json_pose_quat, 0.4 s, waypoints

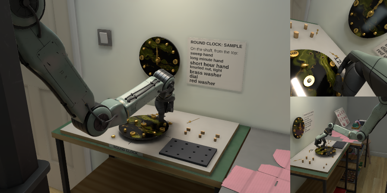R 656 -241 897, 1 0 -100, 100 7 1, 0, tips 21 42 128, 24 67 131, 8 54 76, -14 52 67. Base. Camera -572 -467 1517, 90 22 -38, 23 -97 -2
{"arm": {"position": [0.656, -0.241, 0.897], "rotation": [0.004, 0.682, 0.732, 0.002], "gripper": 0.000, "thumb": [0.021, 0.042, 0.128], "index": [0.024, 0.067, 0.131], "middle": [0.008, 0.054, 0.076], "ring": [-0.014, 0.052, 0.067]}, "base": [0.000, 0.000, 0.000]}

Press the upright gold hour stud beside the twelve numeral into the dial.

{"arm": {"position": [0.654, -0.240, 0.893], "rotation": [0.000, 0.782, 0.624, 0.003], "thumb": [0.023, 0.049, 0.125], "index": [0.026, 0.059, 0.127], "middle": [0.008, 0.054, 0.077], "ring": [-0.014, 0.051, 0.067]}}
